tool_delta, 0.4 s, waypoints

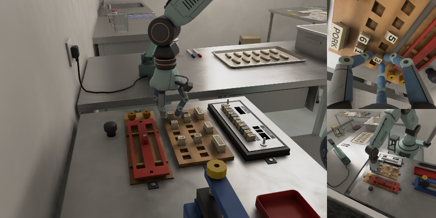R -2 390 722, 0 100 0, -98 0 -18, 25, tips 0 -31 147, 13 7 147, -13 7 147. Base. Camera 420, -2 46 89, 100 3 0

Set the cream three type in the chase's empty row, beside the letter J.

R500500500500500500475t500508501i491495495m509494495
